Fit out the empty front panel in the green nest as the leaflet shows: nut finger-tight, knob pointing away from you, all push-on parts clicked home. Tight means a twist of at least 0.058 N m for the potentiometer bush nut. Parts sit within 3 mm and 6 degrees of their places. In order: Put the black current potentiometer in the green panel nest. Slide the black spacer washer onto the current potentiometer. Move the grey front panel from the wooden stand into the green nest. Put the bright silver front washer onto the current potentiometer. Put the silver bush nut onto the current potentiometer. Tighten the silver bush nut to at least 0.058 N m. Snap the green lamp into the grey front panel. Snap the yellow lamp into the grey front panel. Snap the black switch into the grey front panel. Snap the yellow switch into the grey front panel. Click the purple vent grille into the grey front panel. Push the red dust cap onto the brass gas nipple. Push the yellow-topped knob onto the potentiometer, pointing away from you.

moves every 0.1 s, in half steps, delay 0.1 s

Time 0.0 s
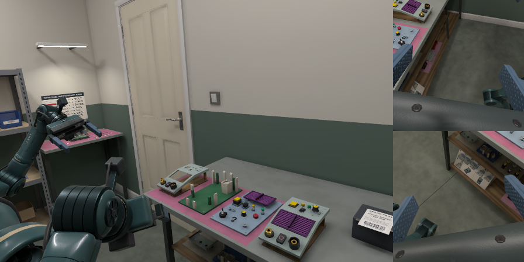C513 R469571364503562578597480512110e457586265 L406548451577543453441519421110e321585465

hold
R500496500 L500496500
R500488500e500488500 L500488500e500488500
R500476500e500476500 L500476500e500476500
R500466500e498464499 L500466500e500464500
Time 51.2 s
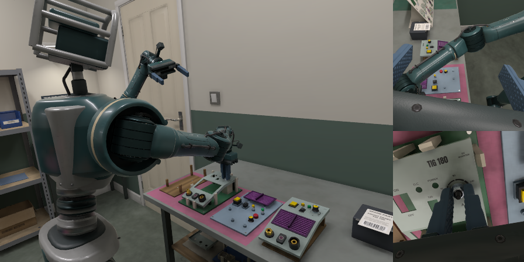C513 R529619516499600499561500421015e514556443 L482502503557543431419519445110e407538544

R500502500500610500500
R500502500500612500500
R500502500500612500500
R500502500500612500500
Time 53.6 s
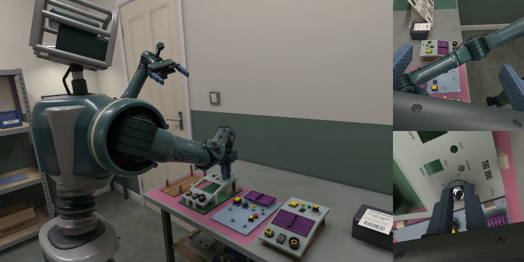C513 R529619516498600499585502552015e508563445 L482502503557543431419519445110e407538544

hold
R501502498500468500500
R500500500500416500500
R500500500500392500500
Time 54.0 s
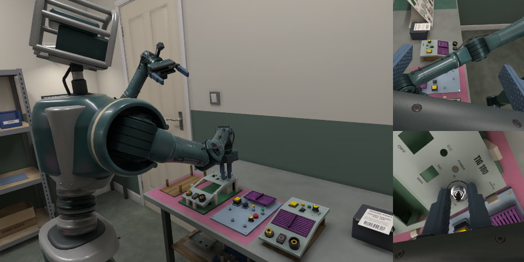C513 R529619516499600499587502549022e507564445 L482502503557543431419519445110e407538544

R500500500500388500500
R500500500502388501500e514492496
R500500500500386503500
R501500498499388502500
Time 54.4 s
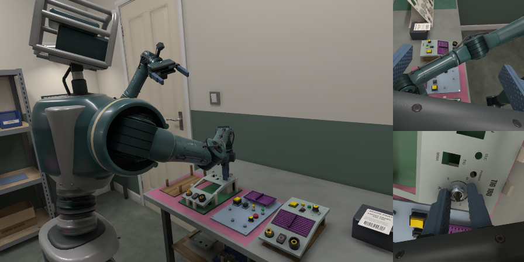C513 R529619516499600500525501597022e509563444 L482502503557543431419518445110e407538544

R498502499500388500500
R500500500500388500500
R500500500500388500500
R500500500500388500500
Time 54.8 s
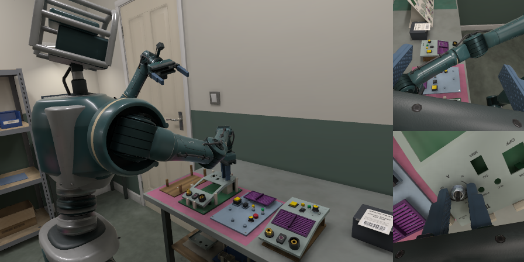C513 R529619516499600499447500585022e510562444 L482502503557543431419519445110e406538544

R498500499500388500500
R500500500499388502500
R500500500499388502500
R500500500500388500500e510490498
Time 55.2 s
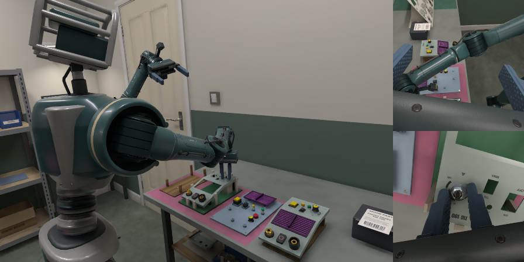C513 R529619516499600499402499520022e511561444 L482502503557543431419519445110e406538544

R500500500502386501500
R500500500502386501500
R498502499499388502500
R500500500500388500500
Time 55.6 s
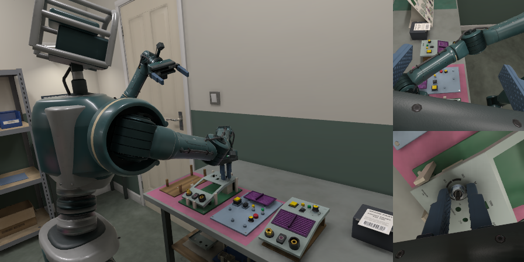C513 R529619516499600500419499442022e513559443 L482502503557543431419518445110e406538544

R500500500500388500500
R500500500500388500500
R500500500500388500500
R500500500502388501500
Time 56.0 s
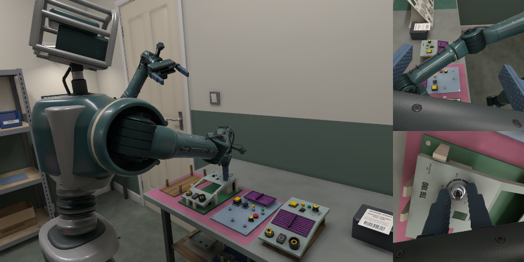C513 R529619516499600499486499401022e513558443 L482502503557543431419519445110e406538544

R500500500500388503500
R500500500500388500500
R500500500500394500500e506490500
R500500500500432500500
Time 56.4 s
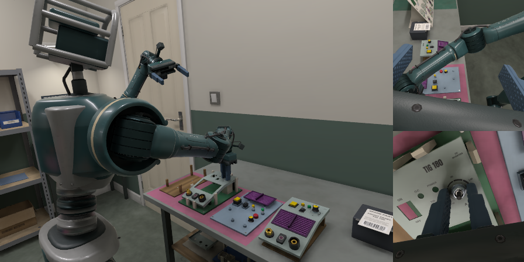C513 R529619516499600499562500422022e514557443 L482502503557543431419519445110e406538544

R502500501500474500500
hold
hold
R498500499500506500487
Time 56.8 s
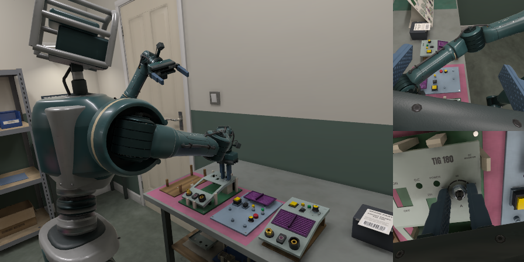C513 R529619516499600499577500436022e514556444 L482502503557543431419518445110e407538544

R498500499500518500500
R501500498500554500500
R500500500500588500500
R500500500500606500500
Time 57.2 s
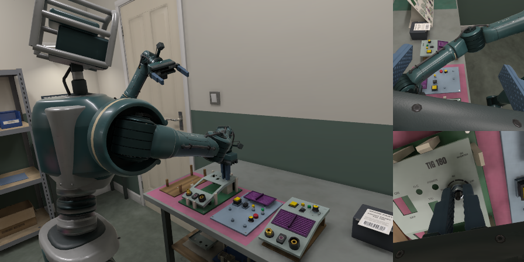C513 R529619516499600499557500418013e514556443 L482502503557543431419519445110e407538544

R500500500500610500500
R500500500498610499495
R500500500498610499500
R500500500500610500500e500500500
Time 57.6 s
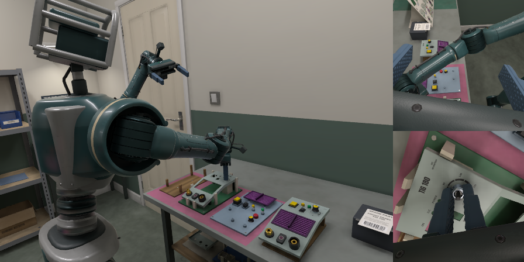C513 R529619516499600499482499402014e513558443 L482502503557543431419518445110e407538544

R500500500500610500500
R500498500500610500500
R500498500498610499500
R500498500498610499500
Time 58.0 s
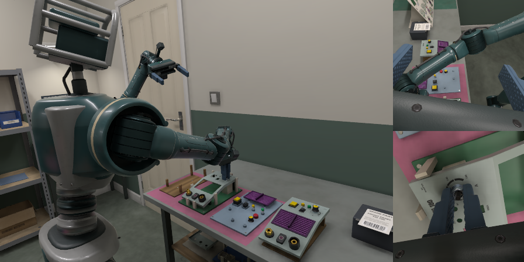C513 R529619516499600500417499444013e513559443 L482502503557543431419519445110e406538544

R500500500500610500500
R500500500500610500500
R500500500500610500500
R500498500500610500500e500502500
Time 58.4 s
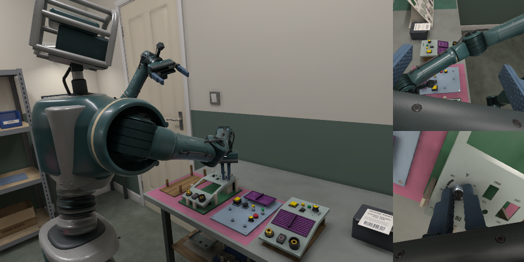C513 R529619516499600499402499520013e511560444 L483502503557543431419518445110e406538544

R499498502500610500500
R499498502500610500500
R499498502500610500500
R499498502501610498500
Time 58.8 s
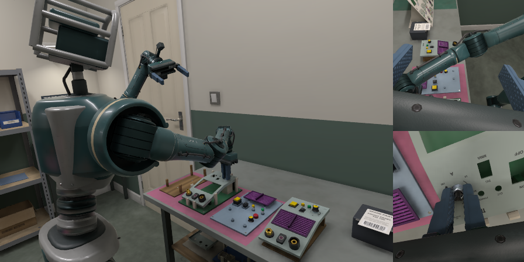C513 R529619516499600499446500584013e511561444 L483502503557543431419518445110e407538544

R499498502501610498500
R499498502503610500500
R499498502502610501500
R499498502500610500500e496502502
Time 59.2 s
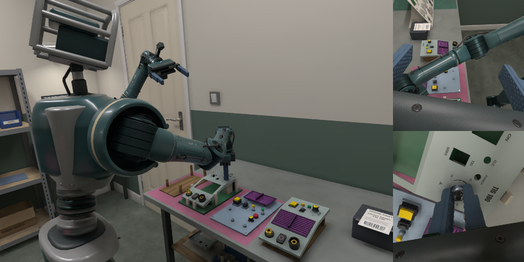C513 R529619516499600499523501597013e509563444 L483502503557543431419519445110e407538544

R500498503501610498500
R500498503501610498500
R500498503503604500510
R500498503503572500509
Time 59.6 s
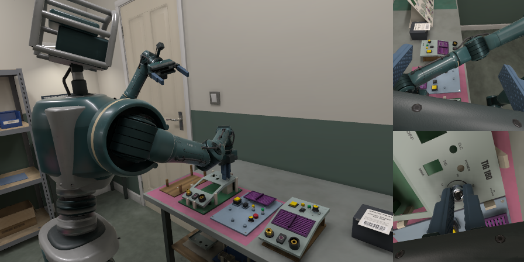C513 R529619516499600498585502552013e508564445 L482502503557544431419518445110e407538544

R500498503501528498500
R500502500500466500500
R500502500500416500500
R501502498499392502500
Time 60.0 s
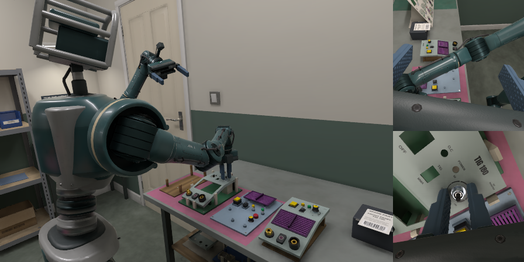C513 R529619516499600499587501549022e507564445 L482502503557543431419519445110e407538544

R500500500500388500500e513488498
R500500500500388500500
R500500500500388500500
R498502499499388502500
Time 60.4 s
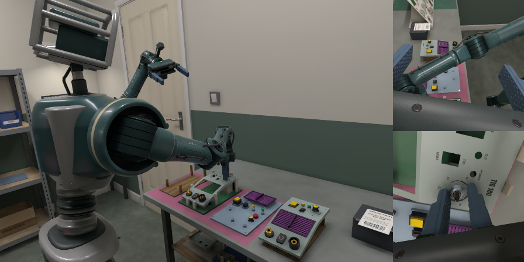C513 R529619516499600499525501597022e509563444 L482502503557543431419519445110e407538544

R500500500499388502500
R500500500502388501500
R500500500502388501500
R501500498500388500500
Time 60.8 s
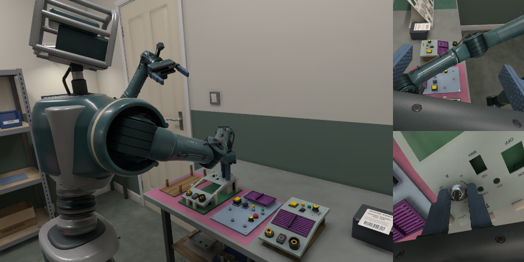C513 R529619516499600500447500585022e510561444 L482502503557543431419519445110e406538544

R500498500500388500500
R500500500500388500500
R500502500499388502500
R500500500500388500500
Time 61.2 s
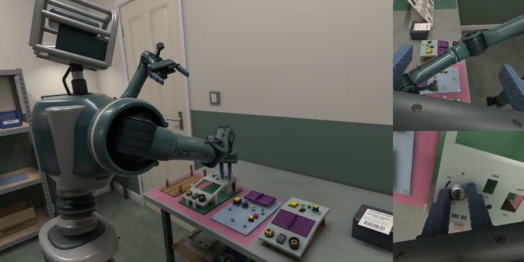C513 R529619516499600499402499520022e511561444 L482502503557543431419519445110e406538544

R499500502500388500500e508488499
R500500500500386500500
R501500498500388500500
R498500499502388501500
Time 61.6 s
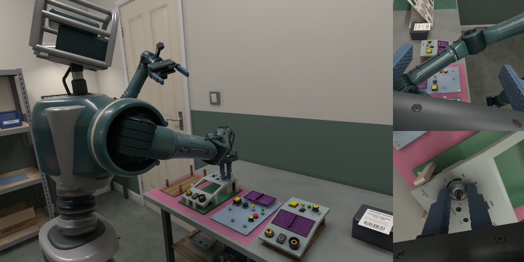C513 R529619516499600499419499442022e513558444 L482502503557543431419519445110e407538544

R500500500499388502500
R500500500500388500500
R499500502500388500500
R498502499500388500500
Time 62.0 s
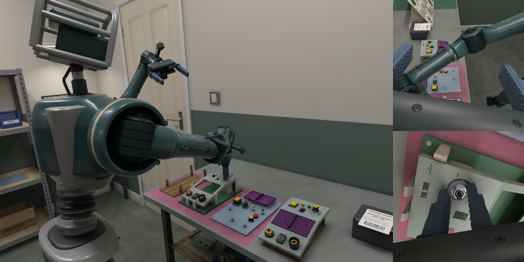C513 R529619516499600499486499401022e513558444 L482502503557543431419519445110e407538544

R500500500500388500500
R500500500500386503500
R500500500500394503500
R500500500500434500500
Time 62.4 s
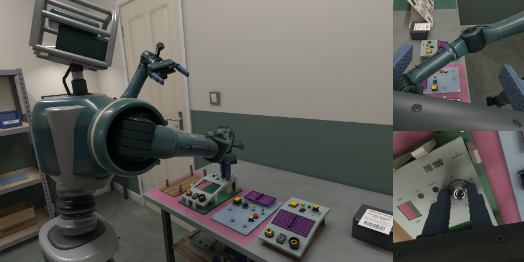C513 R529619516498600499562500422022e514557443 L482502503557543431419519445110e407538544

R500500500500474500500
hold
hold
R500498500500506500487
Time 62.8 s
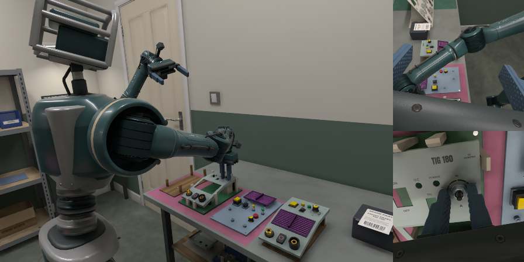C513 R529619516498600499577501436022e514556444 L482502503557543431419519445110e407538544

R500498500500518500500
R500500500501554498500e506498500
R499502502501588498500
R500500500500606500500
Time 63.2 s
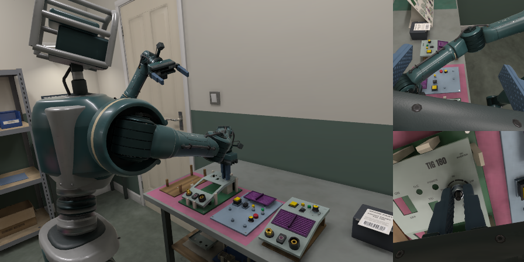C513 R529619516499600499557500418014e514556443 L482502503557543431419519445110e407538544

R500500500500610500495
R500500500498610499500
R499500502498610499500
R500500500500610500500
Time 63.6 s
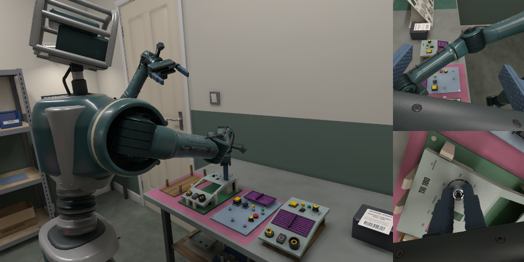C513 R529619516499600499482499402013e514557443 L482502503557543431419518445110e407538544

R500500500500610500500
R500500500500610500500e499502502
R499500502500610500500
R499500502500610500500
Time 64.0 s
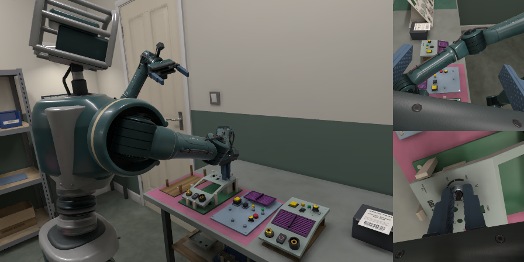C513 R529619516499600499417499444013e513559444 L482502503557543431419519445110e407538544

R499500502500610500500
R500500500500610500500
R500500500500610500500
R499498502500610500500
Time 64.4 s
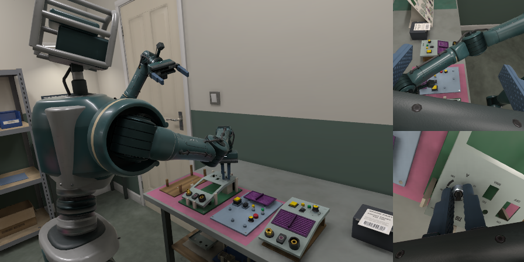C513 R529619516499600499402499520013e512560444 L482502503557543431419518445110e407538544

R499498502500610500500e497502500
R499498502501610498500
R499498502501610498500
R499498502502610501500
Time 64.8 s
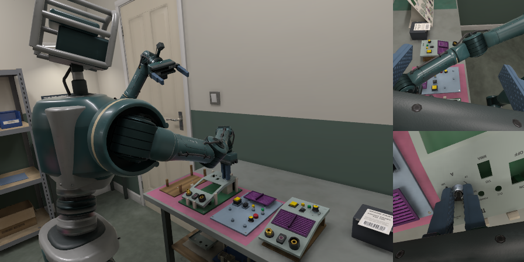C513 R529619516499600499446501584013e511561444 L483502503557543431419518445110e407538544

R499498502502610501500
R499498502500610500500
R500498503501610498500
R500500503501610498500e497502500
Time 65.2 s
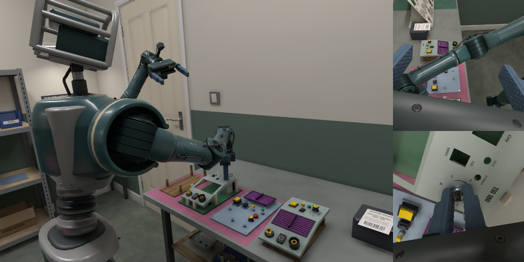C513 R529619516499600498523502597013e509563444 L483502503557543431419518445110e407538544

R500500503501610498500
R500498503501610498500
R500498503503604500510
R502498501502572501509
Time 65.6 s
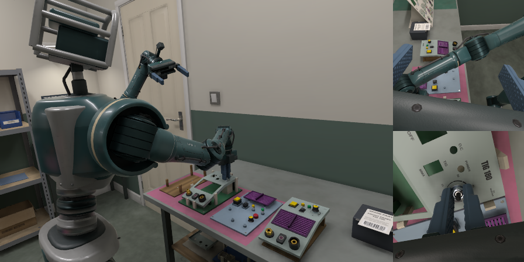C513 R529619516499600498585502552013e508563445 L483502503557543431419519445110e407538544

R502498501500528500500
R502498501500468500500
R499498502501416498500
R501502498500392500500
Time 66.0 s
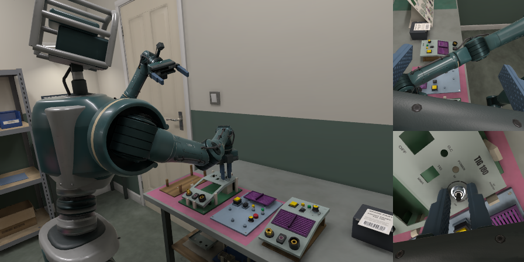C513 R529619516498600499587502549022e507564445 L482502503557543431419519445110e407538544

R500502500500388500500
R501500498502388501500
R498500499500388503500e512490495
R498502499499388502500
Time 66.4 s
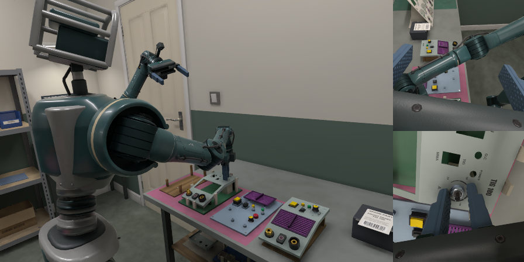C513 R529619516499600500525501597022e509563444 L482502503557543431419519445110e407538544

R500500500500388500500
R500500500500388500500
R500500500500388500500
R500500500500388500500
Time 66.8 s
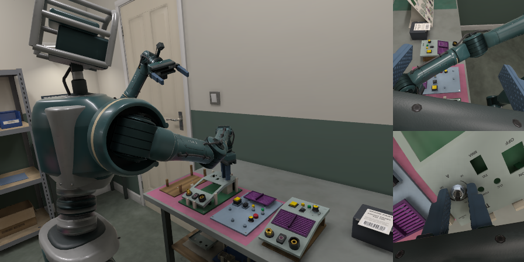C513 R529619516499600499447500585022e510561444 L482502503557543431419519445110e407538544

R500500500500386500500
R500500500499388502500
R500502500499388502500
R500500500500388500500
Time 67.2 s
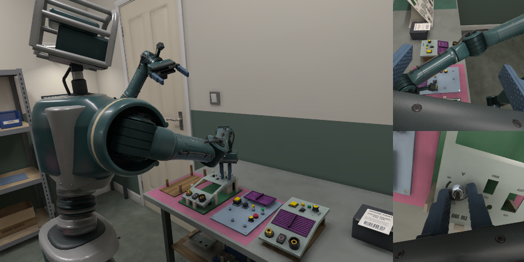C513 R529619516499600499402499520022e511560444 L482502503557543431419519445110e407538544

R500500500502388501500
R500500500502388501500e510490498
R500500500500388500500
R500500500500386500500
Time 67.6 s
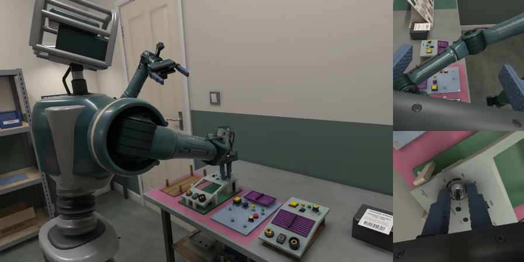C513 R529619516499600499418499442022e512559444 L482502503557543431419519445110e406538544

R500500500500386500500
R500500500500388500500
R500500500500388500500
R498500499499388502500
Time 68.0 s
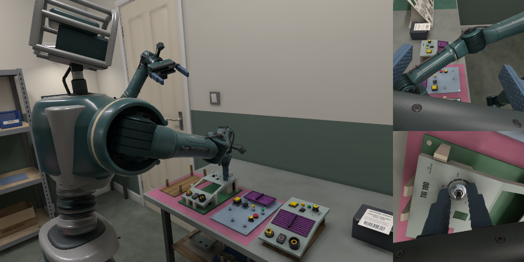C513 R529619516499600499486499401022e513558443 L482502503557543431419519445110e406538544

R498500499499388502500
R500500500502388501500
R500500500502396501500
R501500498500432500500
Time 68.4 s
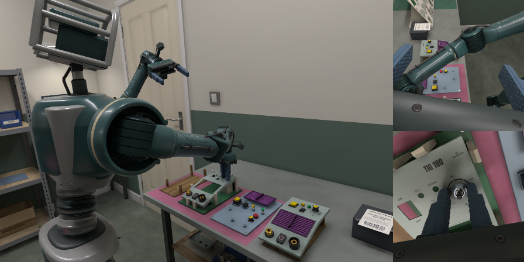C513 R529619516499600499562500422022e514557444 L482502503557543431419519445110e406538544

R500500500
hold
hold
R500500500500506500487
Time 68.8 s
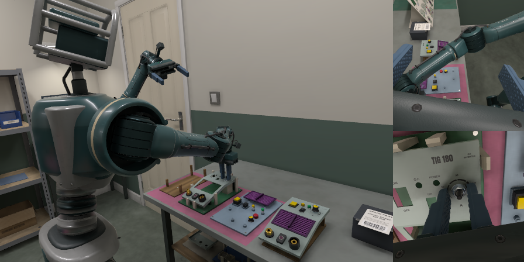C513 R529619516499600499577500436022e514556443 L482502503557543431419519445110e406538544

R500500500500518500500
R500500500500554500500e503496500
R499500502500588500500
R500500500500606500500
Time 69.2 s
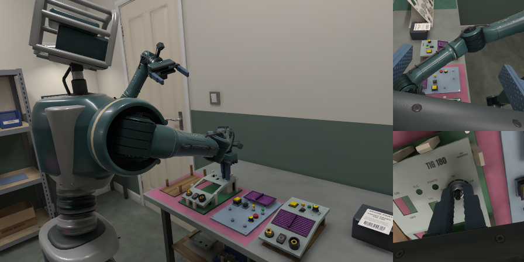C513 R529619516499600499557500418014e514556443 L482502503557543431419519445110e406538544

R500500500500610500495
R500500500500610500500
R500500500498610499500
R500500500498610499500
